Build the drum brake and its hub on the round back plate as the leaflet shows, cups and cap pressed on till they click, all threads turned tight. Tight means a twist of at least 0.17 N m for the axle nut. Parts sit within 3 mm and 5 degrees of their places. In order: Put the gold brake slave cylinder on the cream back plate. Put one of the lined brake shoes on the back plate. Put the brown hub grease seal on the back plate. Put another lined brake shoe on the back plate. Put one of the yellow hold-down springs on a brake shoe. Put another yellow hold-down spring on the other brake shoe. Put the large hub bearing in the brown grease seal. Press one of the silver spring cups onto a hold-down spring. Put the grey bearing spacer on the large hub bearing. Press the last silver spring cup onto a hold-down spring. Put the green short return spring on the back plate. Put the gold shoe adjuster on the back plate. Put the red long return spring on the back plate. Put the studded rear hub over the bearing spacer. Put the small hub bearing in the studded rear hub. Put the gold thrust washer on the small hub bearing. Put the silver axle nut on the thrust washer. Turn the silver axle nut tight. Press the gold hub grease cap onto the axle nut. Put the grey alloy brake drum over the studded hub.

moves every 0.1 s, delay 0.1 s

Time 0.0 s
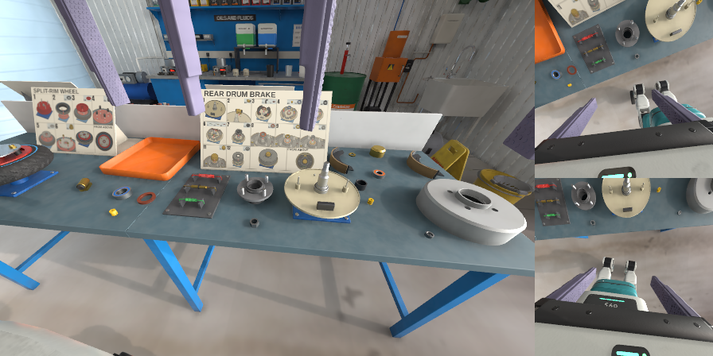C537 R526510280500600500595500467128e576465229 L460514314500600500595500468128e406473270 E519537

hold
R500498500 L500498500
R500493500e500493500 L500493500e500493500
R500486500e500484500 L500485500e500484500
R500479500e500479500 L500479500e500479500
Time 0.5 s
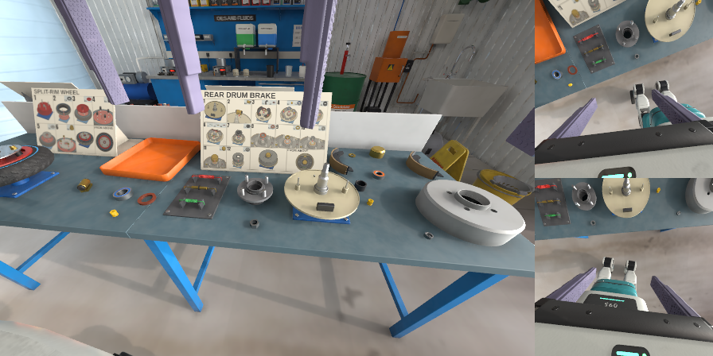C537 R526509280500600500595500467128e576466229 L460514314500600500595500468128e406474270 E519537

R500474500e499479501 L500475500e502478500
R500475500e498479501 L500475500e502478500
R500478500e499479500 L500477500e501479500
R500480500e500479500 L500480500e500479500
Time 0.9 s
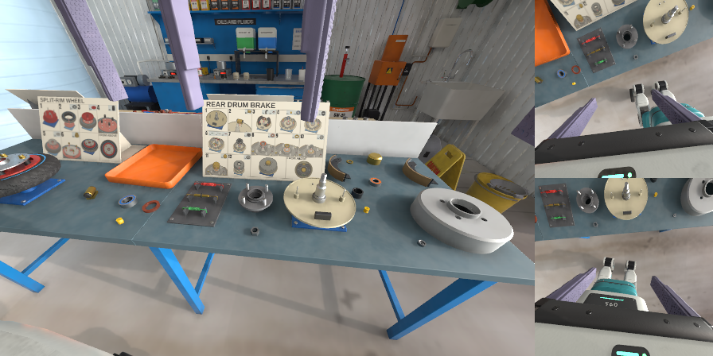C537 R526508280500600500595500467128e575467229 L460512315500600500595500468128e406474270 E519537

R500479500e500479500 L500480500e500479500
R500480500e500479500 L500480500e500479500
R500480500e500480500 L500479500e500479500
R500481500e501480500 L500481500e499480500
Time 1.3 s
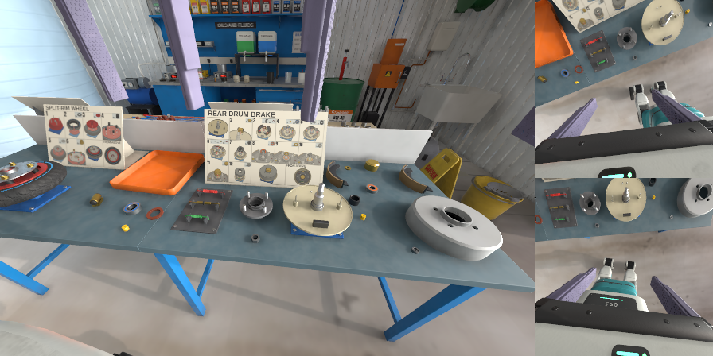C537 R526508280500600500595500468128e575466229 L460513315500600500595500468128e406474270 E519537

R500481500e501480500 L500481500e499480500
R500483500e501480500 L500483500e498481500
R500489500e502484499 L500489500e497485500
hold
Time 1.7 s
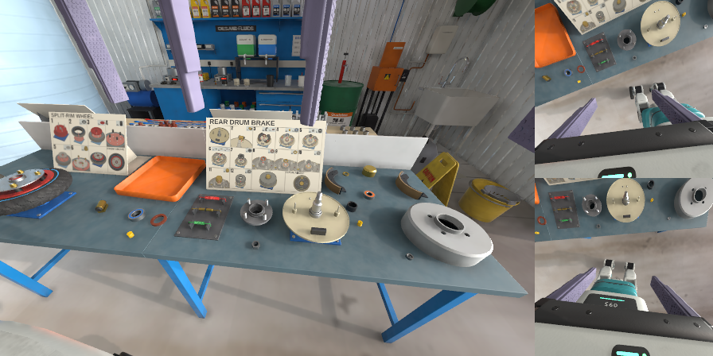C537 R526509280500600500595500468128e576466229 L460514314500600500595500468128e406474270 E519537

hold
hold
hold
hold
B501500498
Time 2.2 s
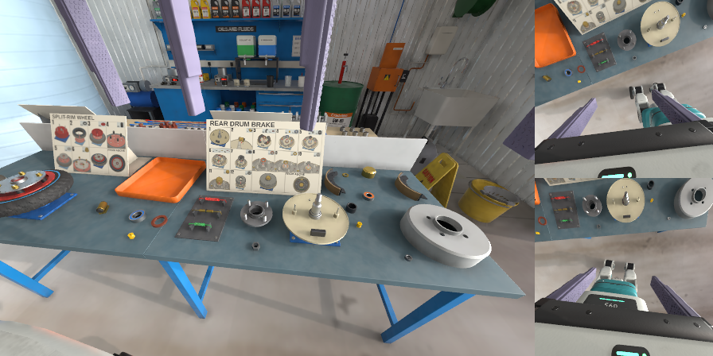C537 R526510280500600500595500467128e576465229 L460514315500600500595500468128e406473270 E519537

B509500487
B520499469
B531499453
R503501503 L503501503 B538498443
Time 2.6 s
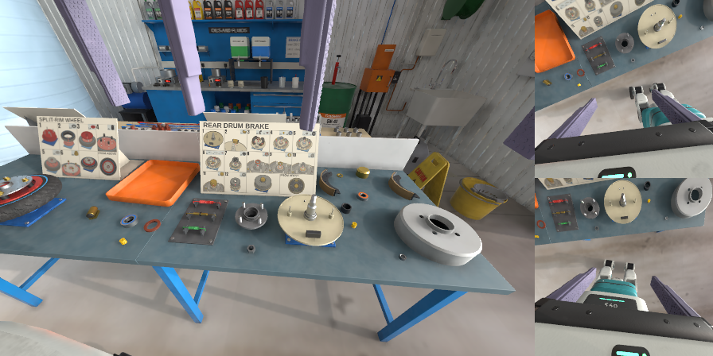C537 R526510280500600500595500468128e577466229 L460514315501600501595499468128e406474271 E519537

L502500501 B540498441
B536498446
B528499457
B516499474
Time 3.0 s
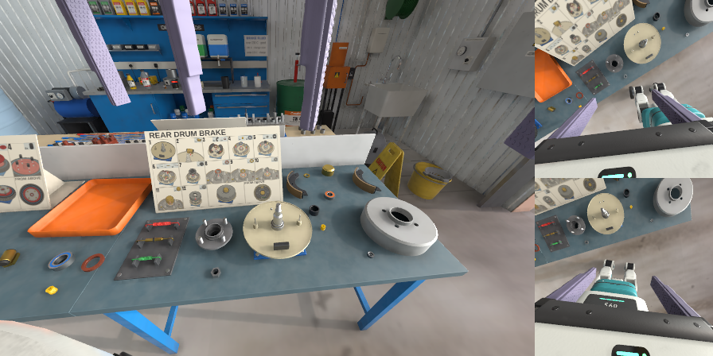C537 R526510280500600500595500467128e576465228 L461514314500600500595500468128e406473270 E519537

B506500493
L497499497 B507500511
B515501527
R500501503 B526501541
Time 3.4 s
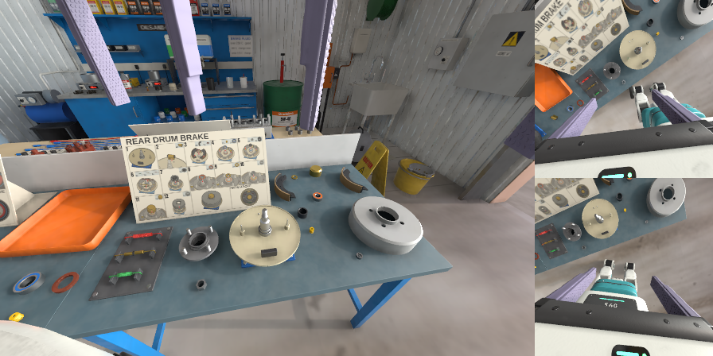C537 R526510280500600500595500468128e576466230 L460514314500600500595500468128e406473271 E519537

L500502504 B535501553
R499501502 B542502562
B546503568
B547503571
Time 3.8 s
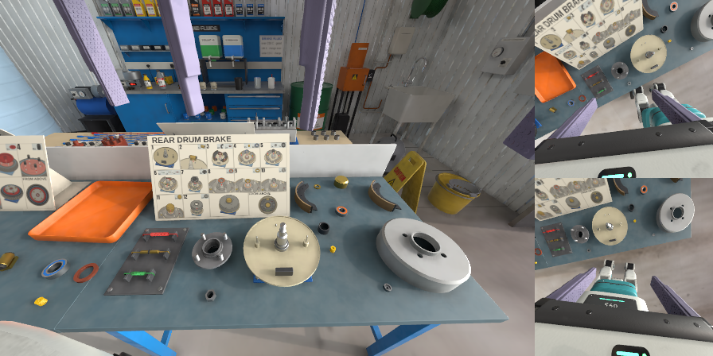C537 R526510280500600500595500467128e576465229 L460514314500600500595500468128e405474270 E519537

B546503570
B543503566
B538502558
B530502547
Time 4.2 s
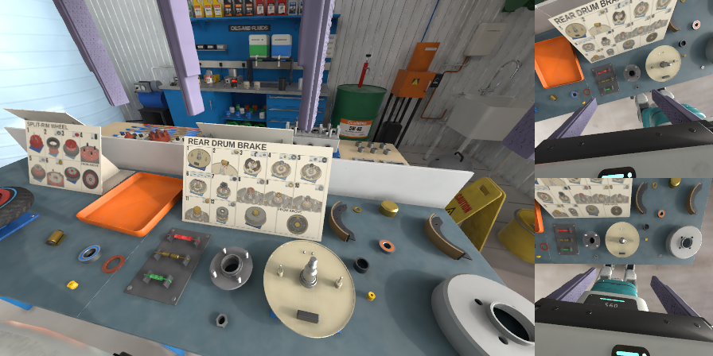C537 R525510280500600500595500467128e576465229 L460514314500600500595500468128e405474270 E519537

R500499499 B522501534
R500499498 B513500520
hold
L502499499
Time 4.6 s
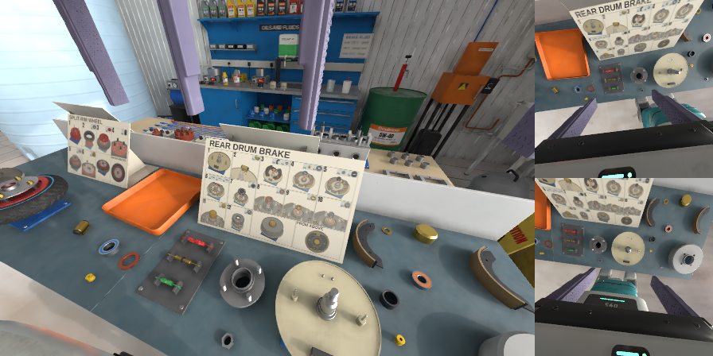C537 R525510280500600500595500468128e576465229 L460514314501600500595499468128e405474270 E519537

L501499499
R501500500
R501500501
hold
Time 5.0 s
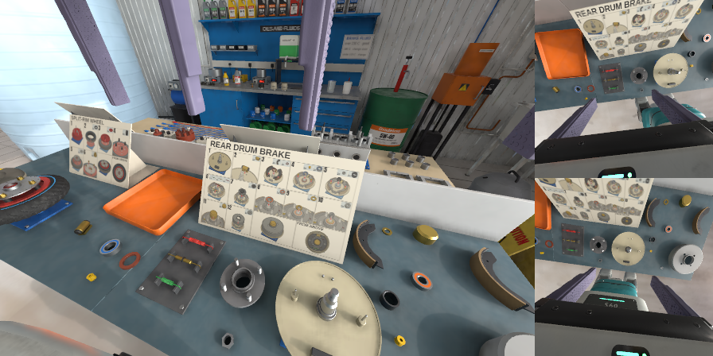C537 R526510280500600500595500467128e576465229 L460514315500600500595500468128e406473270 E519537

hold
hold
E488510
E467526
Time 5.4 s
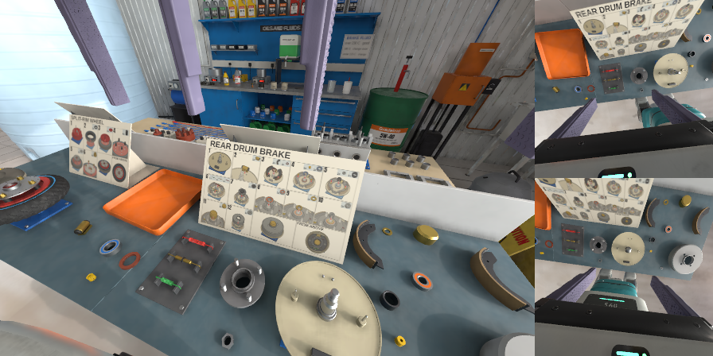C537 R526510280500600500595500468128e576465229 L460514314500600500595500468128e406473270 E519537

E449539
E449539
hold
hold
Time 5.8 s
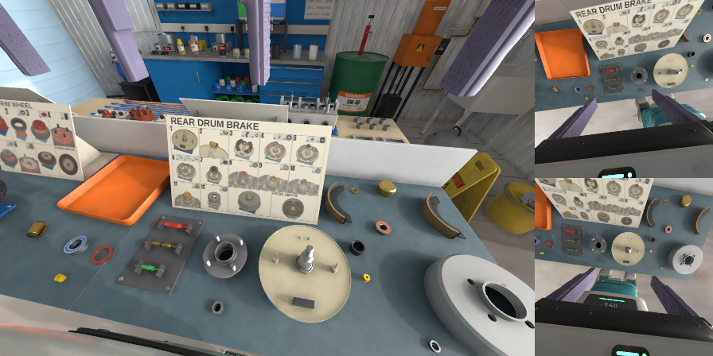C545 R515506285500600500599500486128e574462245 L444511307500600500599500486128e399470254 E508545

hold
hold
hold
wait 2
R505502503500500500460 L494503500500499500460e493505502
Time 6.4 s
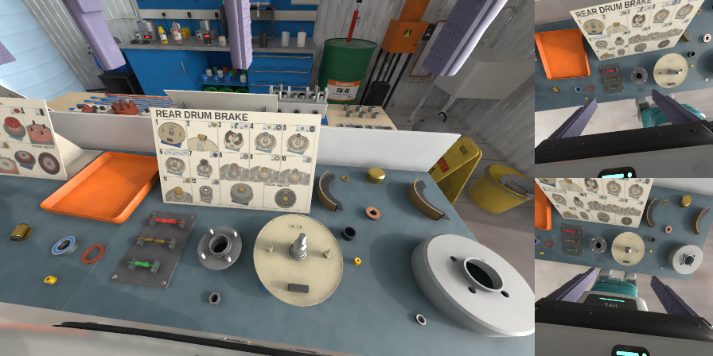C547 R513506286500600500599500489128e574462248 L442510306500600500599500490128e398470251 E506547

R512505507501501500460 L487506501501498500460e487509500
R520510512501502500460 L477510501501497500460
R527513516501503500500 L468513501501496500460
R535516521502503500460 L459517502502495500460
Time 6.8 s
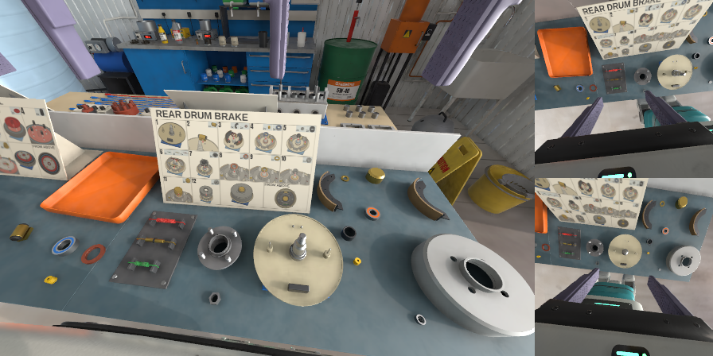C547 R520509290500600501599500487102e578463249 L434514306500600501600500493087e393473250 E506547

R540519524503503499460e528510500 L453519502503495500462
R542520525502504499460e526511499 L451521502503494500500e475522482
R542519525502504499466e526512500 L451521502502494501500e483514477
R543520525503503499500e525514500 L451521502502494501500e488510475
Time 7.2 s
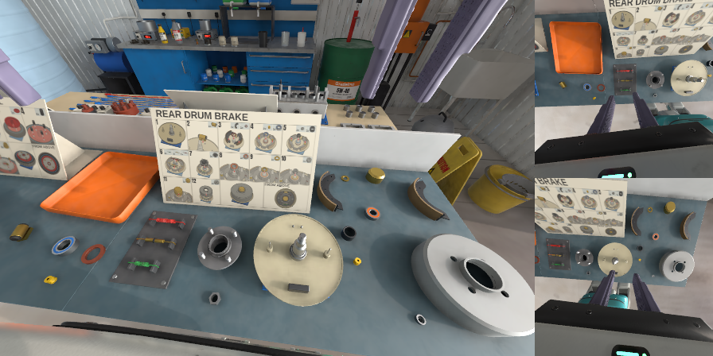C547 R537517301500600504598500482031e590467249 L414522307501600505600499502042e381483244 E506547

R543520525503503499500e524514500 L451521502502494501500e489512477
R542521524502504499500e522515501 L450522502503494501500e489513480
R541521525502504499500e520515501 L450522502503493501500e488517484
R542522525503504499500e519515501 L451523502502493502500e487521489
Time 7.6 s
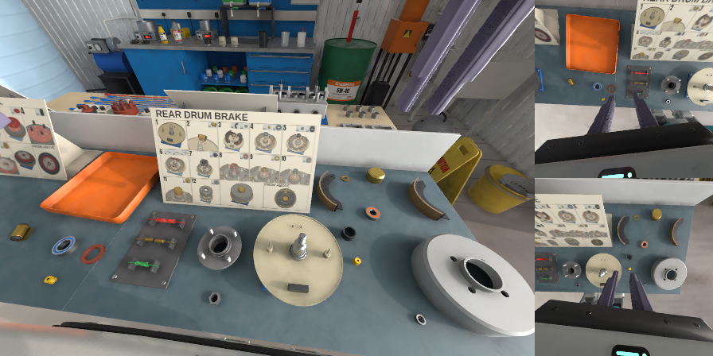C547 R556526312501600507597500477026e601474250 L392532308500600509599499511042e375489234 E506547

R542522525503504499500e518515501 L451524502502494502500e491516489
R541523524503504499500e516515502 L451524502502494502500e493514488
R541524524503504499500e514515503 L451524501503493502500e492516491
R540525524502503498500e515519506 L452526501503493502500e492518493
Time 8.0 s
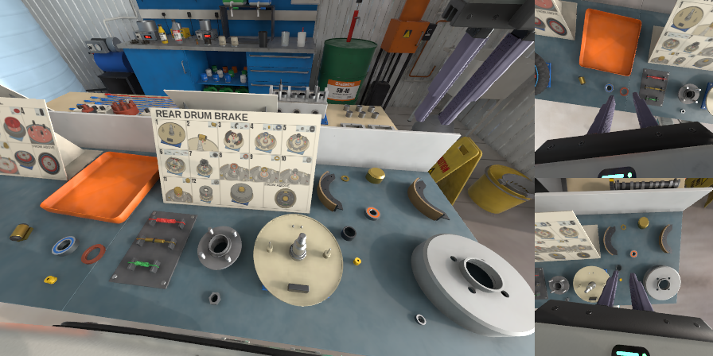C547 R574537323503599511596501471026e609481251 L371543309498599512598499520042e370497229 E506547

R540525524503503498500e515523508 L452527502502494502500e494516495
R540526523503504499500 L453529502502494502500e495513497
R539527523503504499500e512522507 L454529501502493502500e495513498
R538528523503504499500e511524509 L454530501503493502500e495516500
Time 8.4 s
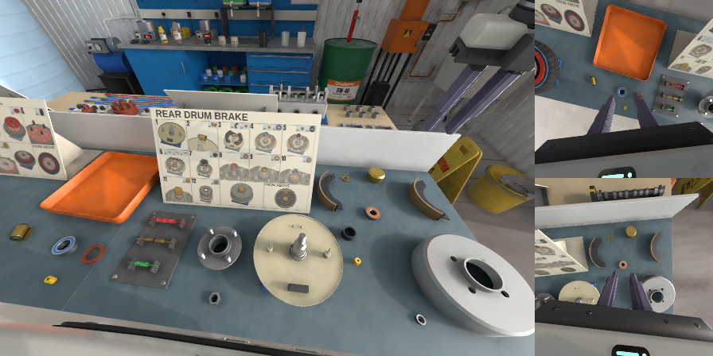C547 R592548333505599514594500466026e615490253 L351556309496599515596499529042e367505227 E506547

R537529522502504499500 L456531502503494502500e496513501
R532526519502503499500 L463528502502494501500e497510503
R526521515502502498500 L470523501502495501500
R518515510502502499500 L478516500501496502500
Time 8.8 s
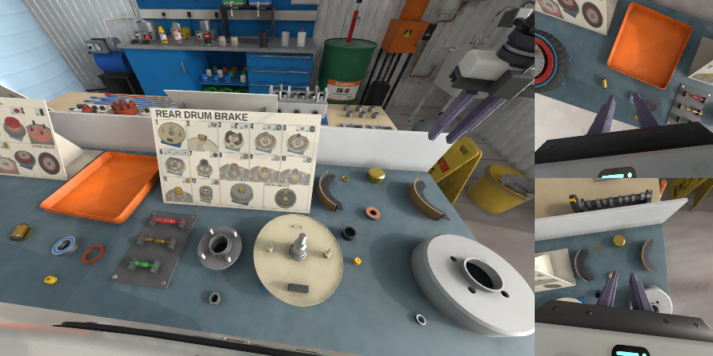C547 R607560342506598516592500461026e618499257 L334569310494598518593499537042e365511228 E506547

R511509506 L486510499
R505504504 L493505500
R502502502 L497502500
hold
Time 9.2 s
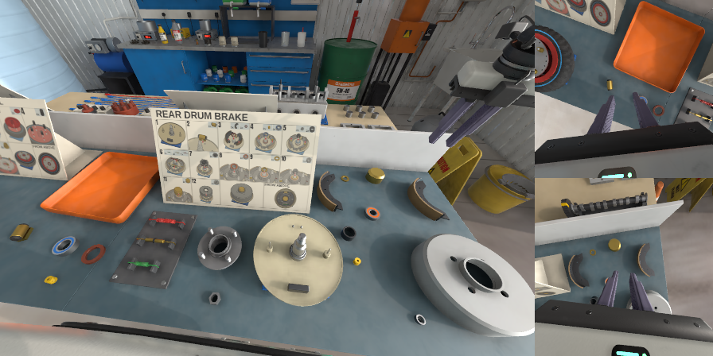C547 R611564344507598517592500460026e619501258 L329573310492598518592500539042e365513229 E506547

hold
hold
hold
R504504502501501499500 L496505501501499500500
R509510505501502499500e502509503 L490511501501498500500
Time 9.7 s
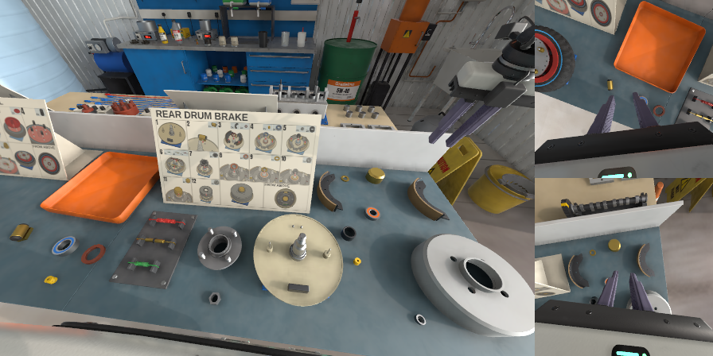C547 R612564345508598518592500460026e619501259 L329573310492598519592500539042e365513229 E506547

R516517509501503500500e503516506 L484518501501497500500
R523523513501504500500 L478526501502496501500
R529530516502505499500 L474535501502495501500
R531536517502505498500 L471542501502494502500
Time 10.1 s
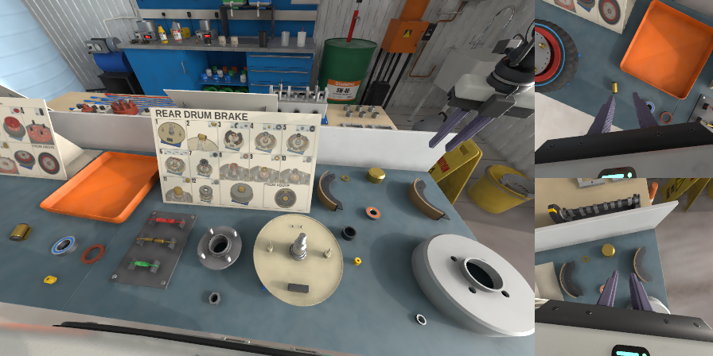C547 R620572349509598519589500455026e619506261 L321582311490597521590500544042e364516231 E506547

R530541517503505498500 L474547502503494502500
R527544516503506498500 L480548502503494502500
R523546513503506498500 L487542501502494502500
R519547510503506498500 L492535500501495502500
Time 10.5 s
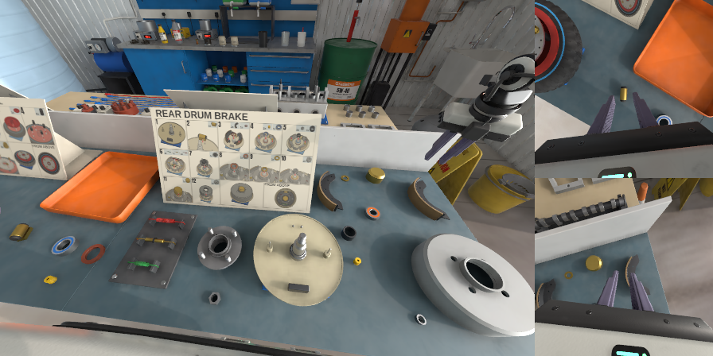C547 R632590356513597521585500448026e618515267 L311603311487596523585500552042e363523235 E506547

R513543507502505499500 L497525500501497501500
R507536504502504499500 L499516500
R502525502 L500509500
R500516501501501499500
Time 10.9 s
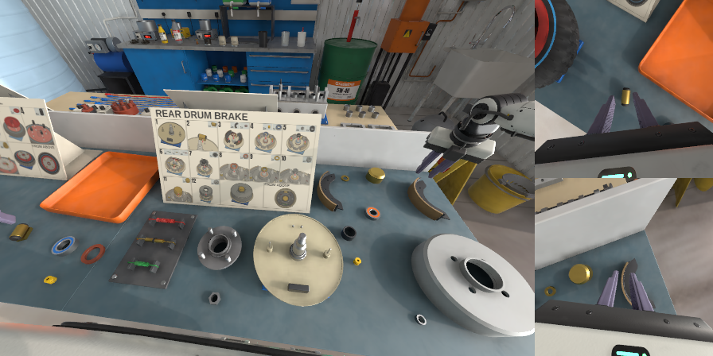C547 R637608358516596522581500442026e616525271 L309613311485596523583500555042e363526238 E506547

R500508501 L500500500
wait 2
R500500500
hold
L500500500
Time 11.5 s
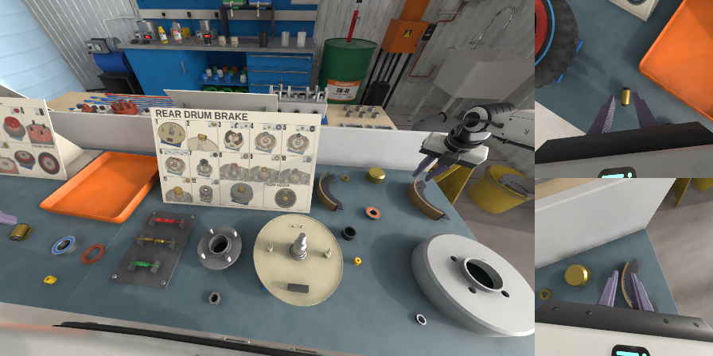C547 R637611359517596523581500442026e616527271 L309613311485596523583500555042e363526238 E506547

hold
L500502500500502500500
L500504501500504500500
L501507501500506500500
L501508501500509500500
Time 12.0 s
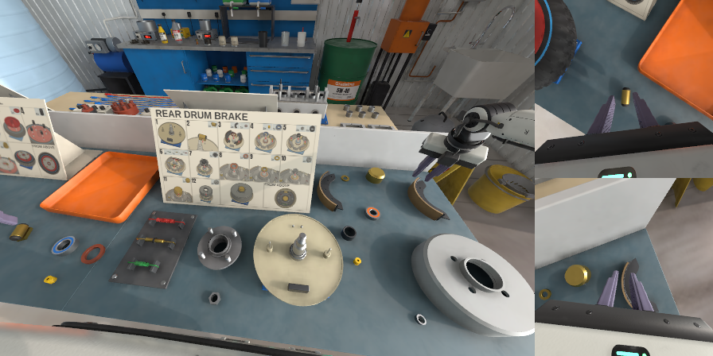C547 R637611359517596523581500442026e616527271 L309614311485596524585500553042e363527238 E506547

L501511501500512500500
L501514501500512500500
L501519500500508500500
L500523500
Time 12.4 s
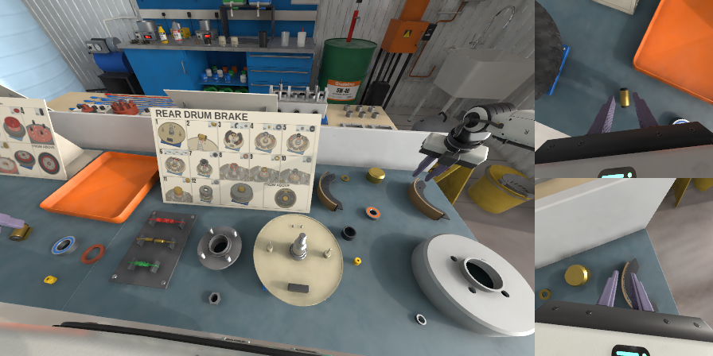C547 R637611359517596523581500442026e616527271 L310618312489596526592500538042e363530240 E506547

L500520500500501500500
L500513499
L500506499
L500502500
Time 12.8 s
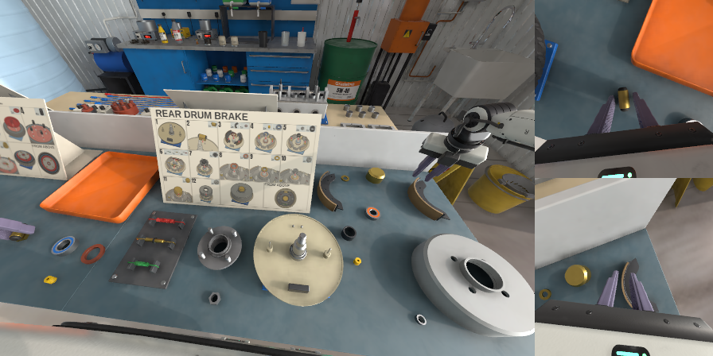C547 R637611359517596523581500442026e616527271 L310627312491596526594500535042e364534243 E506547

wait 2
L500500500500500500460
L500500500500500500460
L500500500500500500460
hold
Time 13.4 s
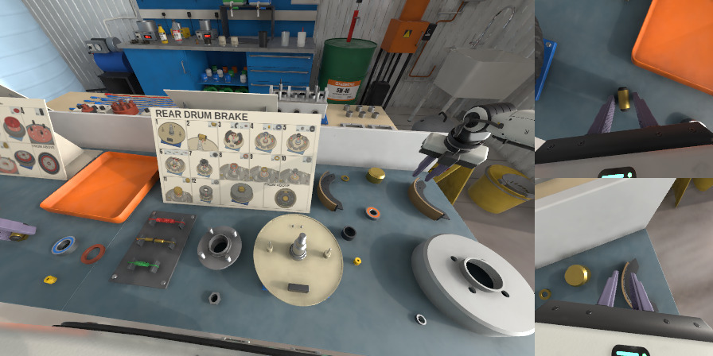C547 R637611359517596523581500442026e616527271 L310627312490596526594500535042e363534243 E506547

L500500500500500500476
hold
hold
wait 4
L500494500
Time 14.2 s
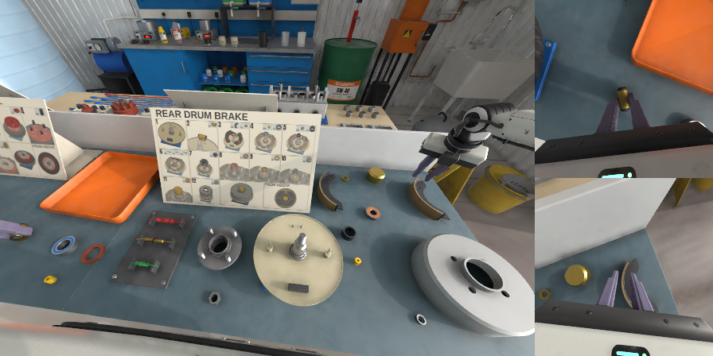C547 R637611359517596523581500442026e616527271 L310627312490596526594500535023e364534243 E506547

L502486500500502500500
L510477500500505500500
L521473500500509500500
L534474501500512500500
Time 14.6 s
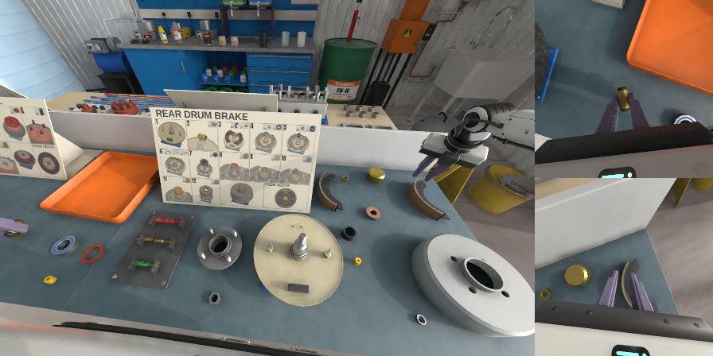C547 R637611359517596523581500442026e616527271 L313620312492596527595500530023e363530240 E506547

L545478501500513500500
L552484500500514499500
L554488500500515499500
L554491501500515499500
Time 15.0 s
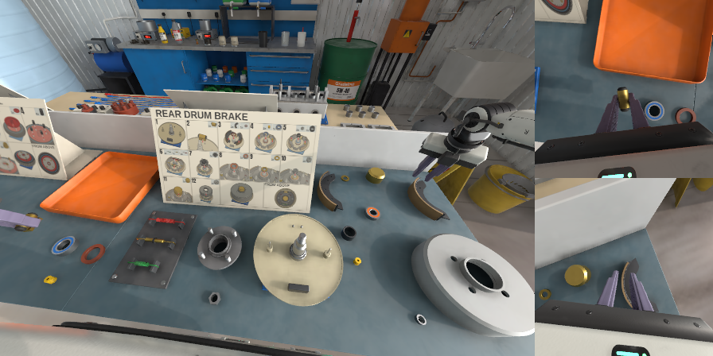C547 R637611359517596523581500442026e616527271 L333612312497596528599501510023e364518232 E506547

L554493501500514499500
L555494501500514499500
L555495501500515499500
L555496501500515499500
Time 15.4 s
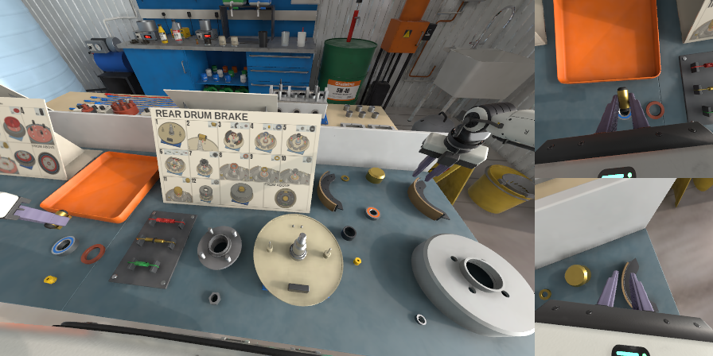C547 R637611359517596523581500442026e616527271 L357609312503596528599500489023e365511227 E506547

L554496500499514499500
L554496500500514499500
L555497501500514499500
L555497500500514500500
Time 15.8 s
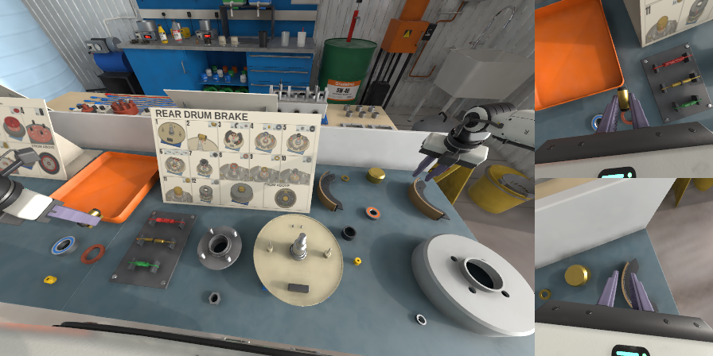C547 R637611359517596523581500442026e616527271 L381607313509596526594500467023e366510227 E506547

L554496500500515500500
L554496500500515499500
L554496500500514499500
L554497500500514499500
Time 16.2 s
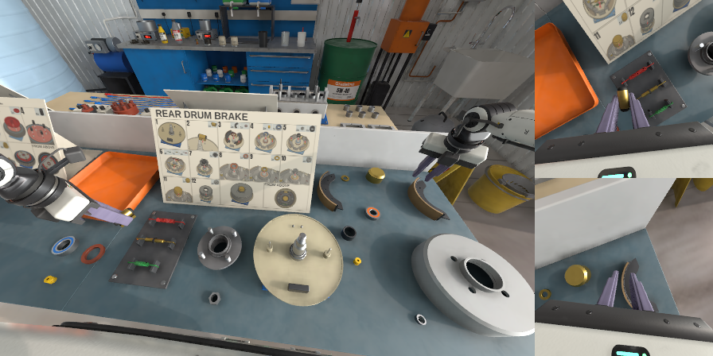C547 R637611359517596523581500441026e616527271 L405606313514596524585500447023e364515232 E506547

L554497500500514499500
L555496500500514500500
L554496501500514500500
L554496501500514500500
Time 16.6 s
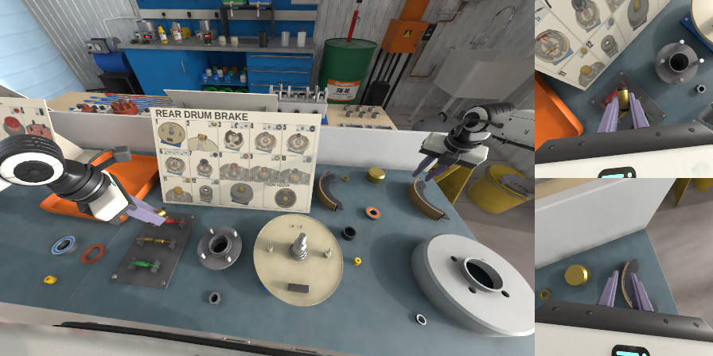C547 R637611359517596523581500441026e616527271 L429604313519596520572500430023e364531243 E506547

L554496500500515499500e521548542
L554496500500514499500e527539544
L554497499500514499500
L554497499500514500500
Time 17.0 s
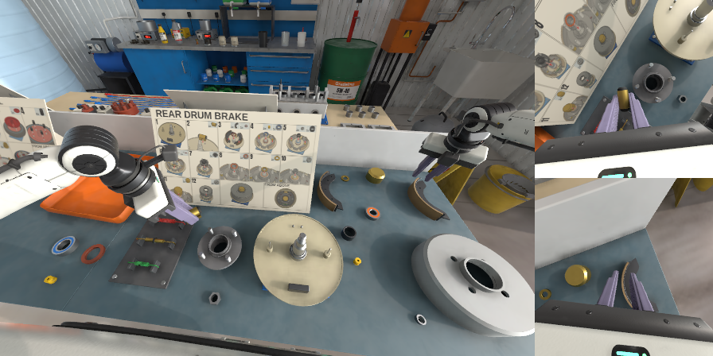C547 R637611359517596523581500441026e616527271 L452603313523596515555500416023e373553262 E506547

L554496500500514500500
L554496500500514499500
L554496499501515499500
L554496499501514499500
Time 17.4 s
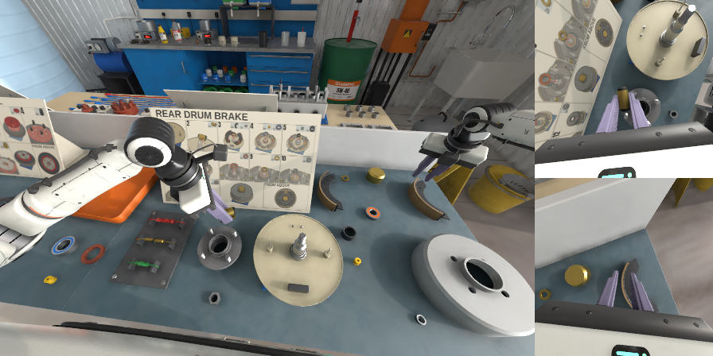C547 R637611359517596523581500441026e616527271 L476601313526596509535500406023e391564281 E506547

L554497500500514499500
L553498500500514499500
L553499499501514499500
L553503499501514499500
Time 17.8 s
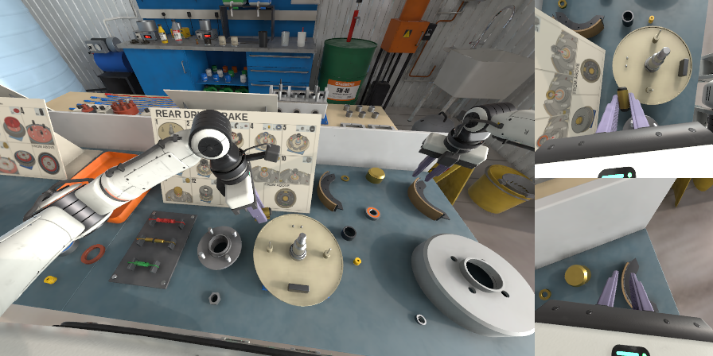C547 R637611359517596523581500441026e616527271 L500601312527596503514500401023e412566294 E506547

L551507500500514500500
L542512500500512499500
L530517500501509499500
L515517500501506499500
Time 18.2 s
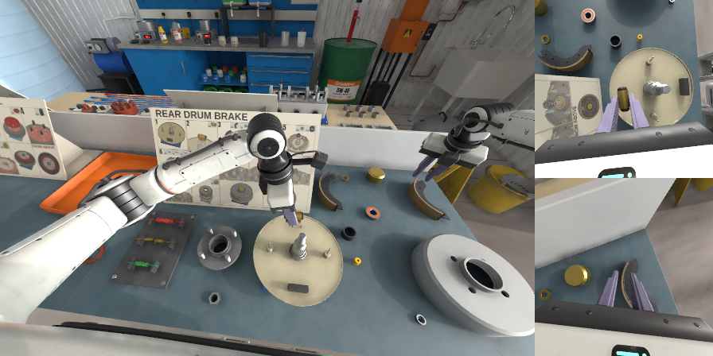C547 R637611359517596523581500441026e616527271 L520605312527596498494500400023e431566299 E506547

L505513500500503499500
L501508500
hold
hold
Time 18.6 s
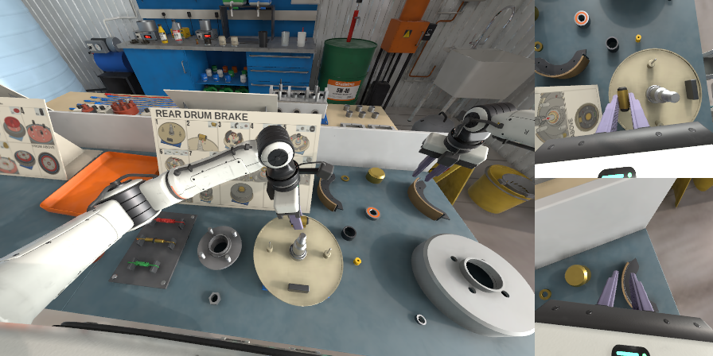C547 R637611359517596523581500442026e616527271 L523610312528596497490500400023e434568299 E506547

hold
L499500500
L499501499500501500500
L499503498
L499504499
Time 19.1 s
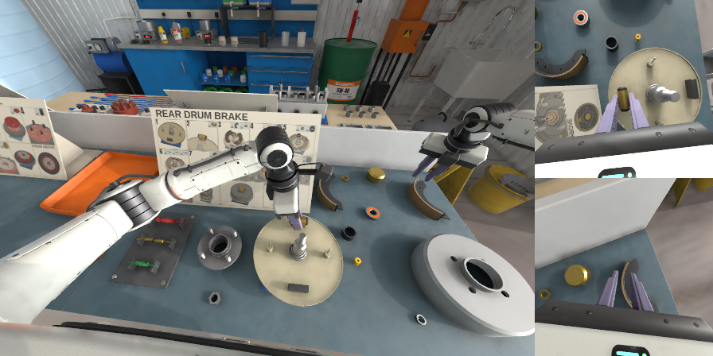C547 R637611359517596523581500442026e616527271 L522610312528596497489500401023e434568299 E506547

L500504500
L500504500
L500504500
L500504501
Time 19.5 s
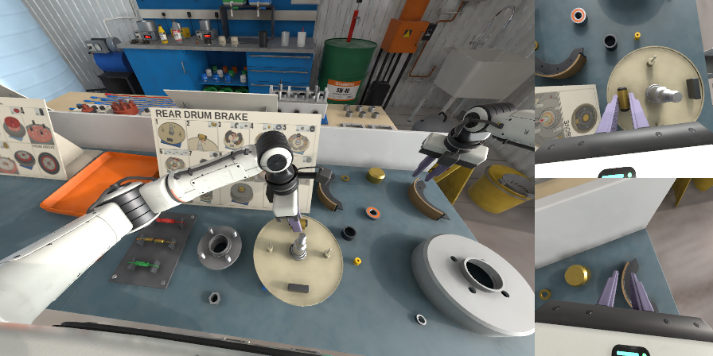C547 R637611359517596523581500442026e616527271 L522612312528596497489500401023e433569298 E506547

L500504500
L500504500
L500504500
L500506500
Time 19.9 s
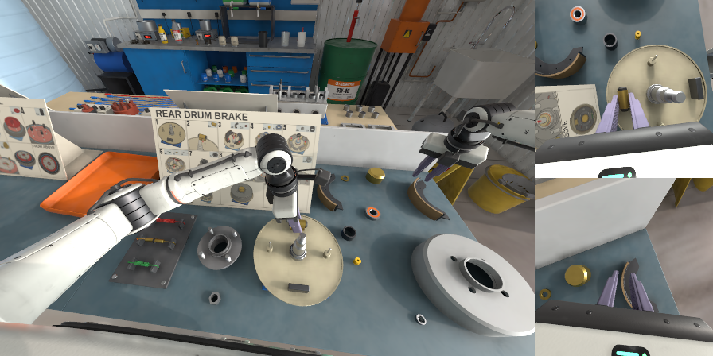C547 R637611359517596523581500442026e616527272 L522614312528596497489500401023e433570298 E506547

L500507500
L500500500
hold
hold
hold
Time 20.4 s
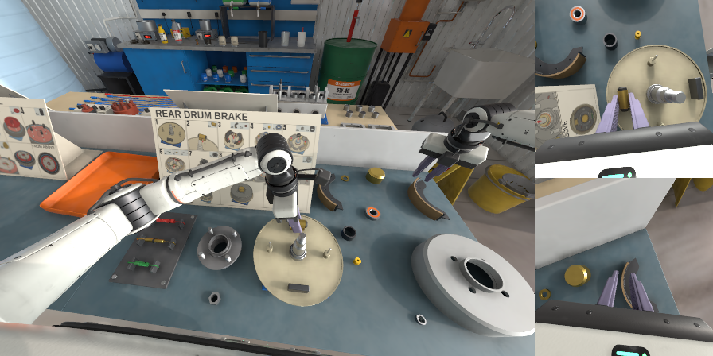C547 R637611359517596523581500442026e616527271 L522614312528596497489500401023e433570298 E506547

hold
hold
R500506500
R501512500500499500500
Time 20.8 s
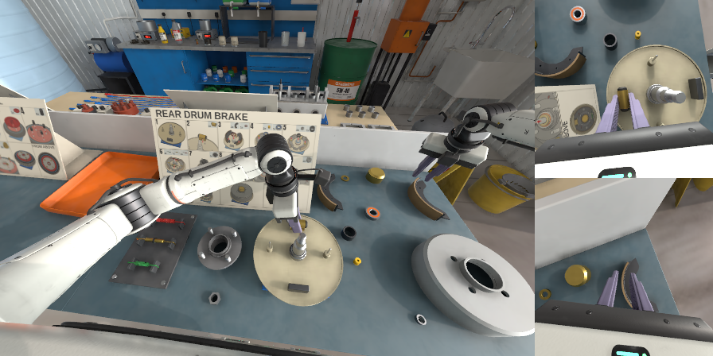C547 R637611359517596523581500442026e616527271 L522614312528596497489500401023e433570298 E506547

R500519500
R500522499500499500500
R500518500
R500512500
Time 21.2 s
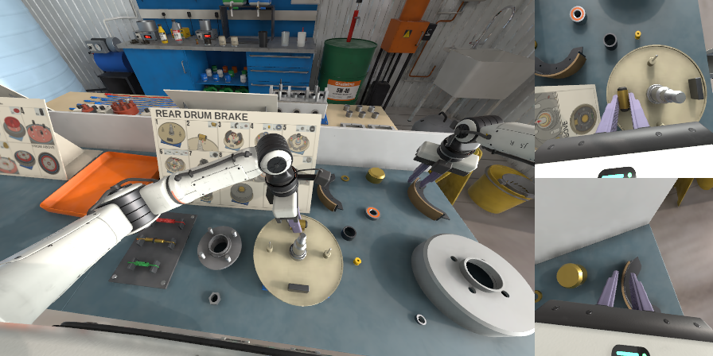C547 R638620358516596523582500443026e615531272 L522614312528596497489500401023e433570298 E506547

R500506500500500501500
R500502500
hold
hold
